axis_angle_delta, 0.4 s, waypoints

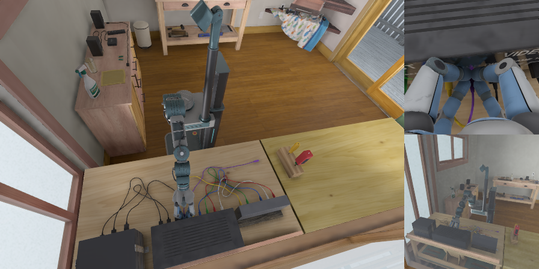R 193 775 87, 9 67 -73, 63 -60 -48, 11, tips 0 -12 152, 11 0 152, 0 18 155, -16 0 155. Base. Camera 213 961 1083, -18 -54 -82, -97 23 7

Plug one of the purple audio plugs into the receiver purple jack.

position: 0.0 -2.7 0.4; rotation: 0.11 0.01 0.99 7.0; gripper: 4.3; thumb: 0.0 -2.2 0.8; index: 1.8 0.0 0.6; middle: 0.0 1.0 0.2; ring: -1.5 0.0 0.3
base: 0.0 0.0 0.0
